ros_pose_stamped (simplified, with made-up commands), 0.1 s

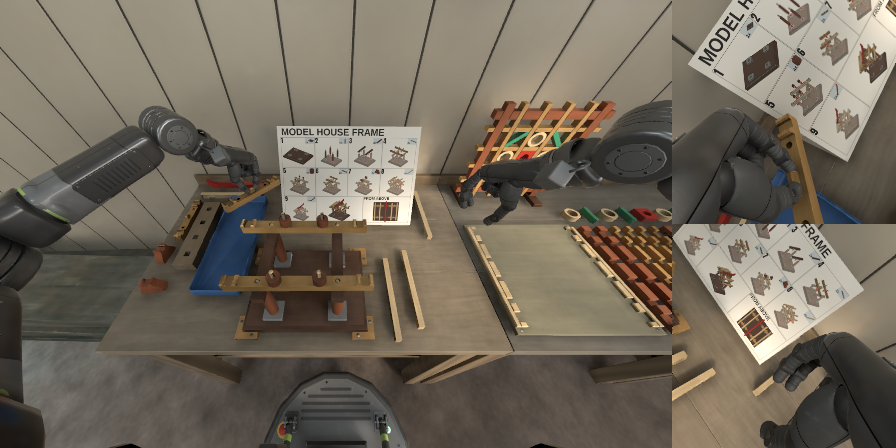R 428 -292 1022, -1 0 -100, 91 42 0, 38, tips 15 20 125, 24 74 125, 6 73 126, -10 40 66, -21 39 59. L 578 231 959, 0 1 -100, -83 55 0, 1, tips 16 -35 124, 19 -58 126, 6 -45 63, -10 -42 56, -22 -41 51. Base. Head 0 45. Camera 106 0 1348, 66 0 -75, 0 -100 0
right_pose: {position: {x: 0.4283, y: -0.2916, z: 1.0220}, orientation: {x: -0.541, y: -0.841, z: 0.001, w: 0.003}}
right_gripper: {position: 0.0383}
right_thumb: {thumb_x: 0.0153, thumb_y: 0.0202, thumb_z: 0.1247}
right_index: {index_x: 0.0241, index_y: 0.0736, index_z: 0.1254}
right_middle: {middle_x: 0.0064, middle_y: 0.0735, middle_z: 0.1257}
right_ring: {ring_x: -0.0100, ring_y: 0.0405, ring_z: 0.0658}
right_little: {little_x: -0.0215, little_y: 0.0387, little_z: 0.0594}
left_pose: {position: {x: 0.5779, y: 0.2308, z: 0.9591}, orientation: {x: -0.474, y: 0.881, z: 0.002, w: 0.002}}
left_gripper: {position: 0.0010}
left_thumb: {thumb_x: 0.0156, thumb_y: -0.0354, thumb_z: 0.1242}
left_index: {index_x: 0.0190, index_y: -0.0580, index_z: 0.1258}
left_middle: {middle_x: 0.0063, middle_y: -0.0447, middle_z: 0.0631}
left_ring: {ring_x: -0.0104, ring_y: -0.0419, ring_z: 0.0562}
left_little: {little_x: -0.0219, little_y: -0.0410, little_z: 0.0509}
base: {forward: 0.0000, left: 0.0000, turn_left: 0.000}
head: {pan: 0.000, tilt: 0.786}

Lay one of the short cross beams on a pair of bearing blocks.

right_pose: {position: {x: 0.4279, y: -0.2919, z: 1.0221}, orientation: {x: -0.541, y: -0.841, z: 0.001, w: 0.003}}
right_thumb: {thumb_x: 0.0154, thumb_y: 0.0203, thumb_z: 0.1247}
right_index: {index_x: 0.0240, index_y: 0.0730, index_z: 0.1254}
right_middle: {middle_x: 0.0064, middle_y: 0.0729, middle_z: 0.1257}
right_little: {little_x: -0.0212, little_y: 0.0386, little_z: 0.0593}
left_pose: {position: {x: 0.5577, y: 0.2135, z: 0.9830}, orientation: {x: -0.395, y: 0.919, z: 0.004, w: -0.002}}
left_gripper: {position: 0.0000}
left_thumb: {thumb_x: 0.0208, thumb_y: -0.0587, thumb_z: 0.1150}
left_index: {index_x: 0.0198, index_y: -0.0359, index_z: 0.1157}
left_middle: {middle_x: 0.0063, middle_y: -0.0448, middle_z: 0.0631}
left_ring: {ring_x: -0.0107, ring_y: -0.0421, ring_z: 0.0560}
left_little: {little_x: -0.0212, little_y: -0.0402, little_z: 0.0514}
base: {forward: 0.0001, left: 0.0000, turn_left: 0.000}
head: {pan: -0.001, tilt: 0.783}
